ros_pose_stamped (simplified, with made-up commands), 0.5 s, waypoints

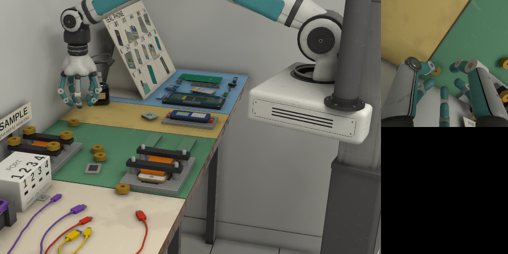R 746 153 90, -1 0 -100, 1 100 0, 46, tips 0 -34 146, 28 -9 145, 17 24 146, -17 24 145, -28 -9 145. Base. Camera -336 1358 654, 46 -80 -37, -86 -51 3
pose: {position: {x: 0.7458, y: 0.1532, z: 0.0898}, orientation: {x: -0.005, y: -1.000, z: 0.001, w: 0.004}}
gripper: {position: 0.0456}
thumb: {thumb_x: 0.0000, thumb_y: -0.0337, thumb_z: 0.1461}
index: {index_x: 0.0281, index_y: -0.0091, index_z: 0.1454}
middle: {middle_x: 0.0170, middle_y: 0.0240, middle_z: 0.1455}
ring: {ring_x: -0.0173, ring_y: 0.0236, ring_z: 0.1452}
little: {little_x: -0.0280, little_y: -0.0090, little_z: 0.1454}
base: {forward: 0.0000, left: 0.0000, turn_left: 0.000}

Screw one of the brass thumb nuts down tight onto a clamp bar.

pose: {position: {x: 0.7740, y: 0.1492, z: 0.0480}, orientation: {x: 0.006, y: -1.000, z: 0.002, w: 0.000}}
gripper: {position: 0.0504}
thumb: {thumb_x: 0.0000, thumb_y: -0.0334, thumb_z: 0.1467}
index: {index_x: 0.0319, index_y: -0.0104, index_z: 0.1466}
middle: {middle_x: 0.0199, middle_y: 0.0270, middle_z: 0.1468}
ring: {ring_x: -0.0191, ring_y: 0.0269, ring_z: 0.1467}
little: {little_x: -0.0318, little_y: -0.0103, little_z: 0.1467}
base: {forward: -0.0002, left: 0.0000, turn_left: 0.000}
